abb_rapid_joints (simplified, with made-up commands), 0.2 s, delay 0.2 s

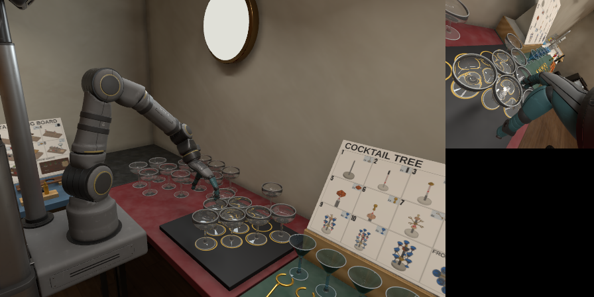R joints -27 10 -21 123 -42 52 110, 416 -57 978, -3 2 -100, 23 -97 -3, 81, tips 12 -14 102, 18 93 102, 4 93 103. Torso joints 581. Base. Camera -152 -820 1447, 61 73 -31, 77 -64 2
MoveAbsJ [-27.4,10.3,-21.5,123.0,-41.6,52.3,110.1], v10, fine, tool0;
g_MoveTo 80.6;
Set_thumb [12.5,-14.2,101.6];
Set_index [18.3,93.3,102.4];
Set_middle [3.5,92.9,103.3];
Set_torso [580.9];
Set_base [0.0,0.0,0.0];

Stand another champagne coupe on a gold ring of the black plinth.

MoveAbsJ [-27.4,10.3,-21.5,123.1,-41.6,52.3,110.1], v300, fine, tool0;
Set_thumb [12.6,-13.8,101.9];
Set_index [18.2,93.2,102.4];
Set_middle [3.6,93.0,103.2];
Set_base [62.3,85.6,-0.1];
